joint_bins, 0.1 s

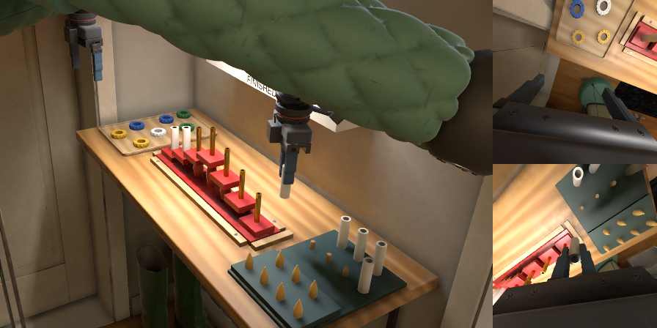R joints 57 58 -83 114 -115 78 -83, 634 -294 168, -1 0 -100, -64 -77 0, 19. L joints 17 42 -20 114 48 -110 23, 650 357 222, -1 0 -100, -17 -99 0, 110. Torso joints 923. Base. Camera -169 -800 684, 71 53 -47, 62 -78 5

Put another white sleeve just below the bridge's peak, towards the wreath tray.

129 120 129 128 129 133 134 40 128 128 128 128 128 128 128 255 128 128 128 128
